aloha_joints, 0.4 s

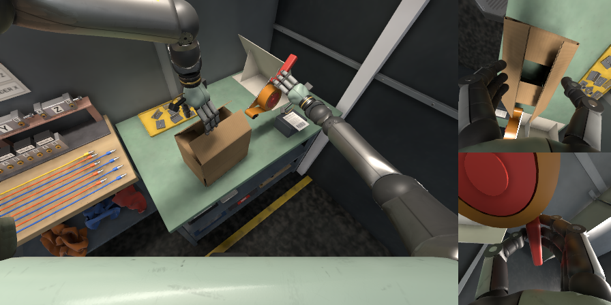R joints 41 33 -42 60 -4 24 4, 835 -223 285, 83 54 10, -43 53 73, 16, tips 0 -18 144, 23 15 146, 0 15 146, -23 16 147. L joints 118 16 -125 88 -63 30 34, 580 102 294, -3 -2 -100, 60 80 -4, 92, tips 0 56 145, 23 -54 147, 0 -54 147, -23 -54 147. Torso joints 834. Base. Head 0 55. Camera 130 -2 750, 57 0 -82, 0 -100 0
[2.061, 0.275, -2.189, 1.535, -1.098, 0.519, 0.592, 0.73, 0.000, 0.056, 0.145, 0.023, -0.054, 0.147, 0.000, -0.054, 0.147, -0.023, -0.054, 0.147, 0.714, 0.570, -0.729, 1.048, -0.068, 0.420, 0.077, 0.12, 0.000, -0.018, 0.144, 0.023, 0.015, 0.146, 0.000, 0.015, 0.146, -0.023, 0.016, 0.147, 0.834, 0.000, 0.000, 0.000, 0.000, 0.961]

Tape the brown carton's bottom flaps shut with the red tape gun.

[2.060, 0.277, -2.189, 1.542, -1.093, 0.508, 0.592, 0.74, 0.000, 0.056, 0.145, 0.023, -0.054, 0.147, 0.000, -0.054, 0.147, -0.023, -0.056, 0.147, 0.765, 0.506, -0.753, 0.919, -0.082, 0.509, 0.064, 0.00, 0.000, 0.015, 0.126, 0.023, -0.004, 0.138, 0.000, -0.004, 0.137, -0.023, -0.003, 0.139, 0.835, 0.000, 0.000, 0.000, 0.001, 0.961]
